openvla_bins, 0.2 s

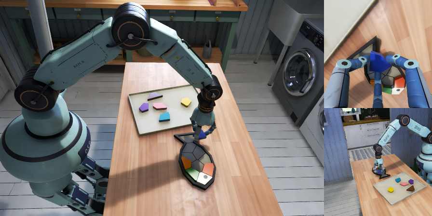R 163 109 962, -4 72 69, 56 59 -59, 40, tips 0 -28 146, 25 14 146, -24 14 147. Base. Camera 1604, 3 -73 -69

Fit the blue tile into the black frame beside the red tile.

137 161 102 127 148 146 46 128 128 128 128 128 128 128 128 128 128 128 128
